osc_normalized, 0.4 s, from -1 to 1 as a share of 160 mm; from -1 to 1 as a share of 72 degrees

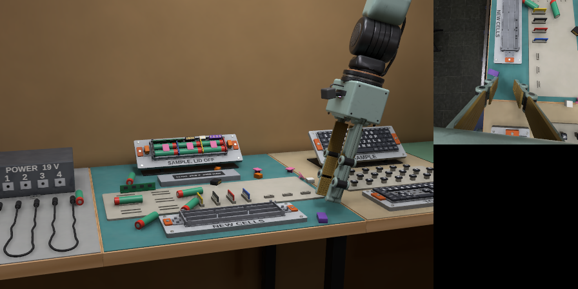R 526 -234 54, 28 4 -96, -10 -99 -7, 47. Base. Camera 1064 738 421, -26 -93 -24, -96 27 0

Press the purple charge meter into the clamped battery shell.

[0.063, 0.089, 0.007, 0.033, 0.052, -0.047, 0.47, 0.000, 0.000, 0.000]
